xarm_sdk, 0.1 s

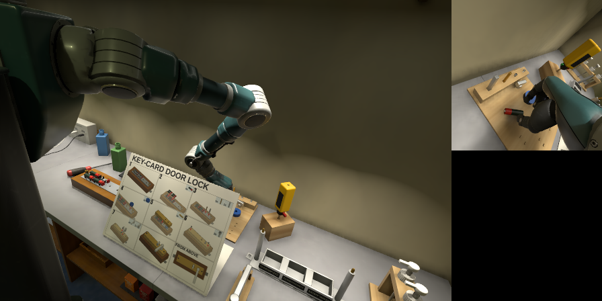R 335 -463 62, 0 -8 -100, -24 -97 8, 15, tips 15 25 125, 16 68 126, 6 43 74, -10 40 66, -22 39 59. Base. Camera -395 -277 637, 88 -21 -42, -18 -98 11
arm.set_servo_cartesian([335.5, -462.9, 61.8, 175.6, -0.9, -13.8])
arm.set_gripper_position(134)
arm.move_thumb(15.1, 25.5, 124.7)
arm.move_index(15.6, 67.8, 125.6)
arm.move_middle(6.3, 43.3, 74.3)
arm.move_ring(-10.0, 40.0, 65.9)
arm.move_little(-21.6, 39.2, 59.4)
base.move(0.0, 0.0, 0.0)

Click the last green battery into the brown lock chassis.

arm.set_servo_cartesian([335.0, -464.0, 64.0, 177.4, 0.2, -4.8])
arm.move_thumb(15.2, 25.5, 124.8)
arm.move_index(15.5, 67.9, 125.6)
arm.move_middle(6.3, 43.4, 74.5)
arm.move_ring(-10.0, 40.0, 66.0)
arm.move_little(-21.3, 39.2, 59.5)
